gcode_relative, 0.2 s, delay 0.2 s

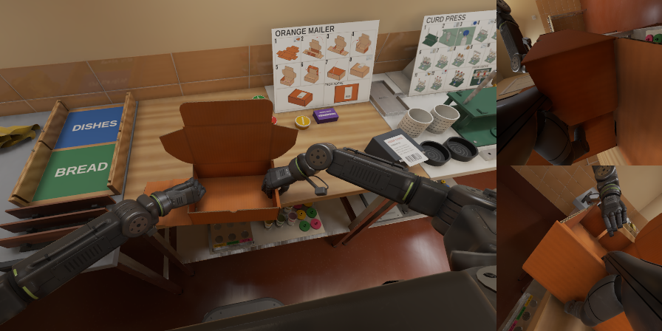R 435 -141 18, 1 10 -99, 9 99 11, 4, tips 14 27 104, 17 43 105, 3 43 104, -11 43 103, -24 44 92. L 491 85 49, 84 -21 -50, 20 98 -7, 0, tips 13 -34 90, 16 -46 92, 5 -38 52, -9 -36 47, -18 -35 42. Base. Head -10 54. Camera 126 -12 623, 58 -10 -81, -17 -98 0

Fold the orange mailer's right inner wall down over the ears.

T1 G91 G1 X2.9 Y-28.5 Z-0.7 A-0.8 B-0.3 C2.2 S0.0
T2 G91 G1 X-6.8 Y-25.6 Z0.4 A0.3 B-0.1 C2.6 S0.0
